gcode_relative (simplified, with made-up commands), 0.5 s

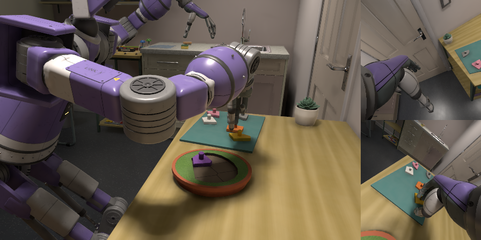R 534 -24 79, -1 0 -100, 17 98 0, 29, tips 15 24 125, 24 68 126, 6 69 125, -10 40 66. L 426 499 278, 0 0 -100, -100 0 0, 96, tips 15 12 123, 21 -106 124, 4 -106 125, -13 -107 122. Base. Camera 441 -824 381, -7 93 -35, 100 7 1

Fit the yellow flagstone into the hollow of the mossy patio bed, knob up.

T1 G91 G1 X25.9 Y41.1 Z-17.8 A-0.1 B-0.2 C10.4 S29.3
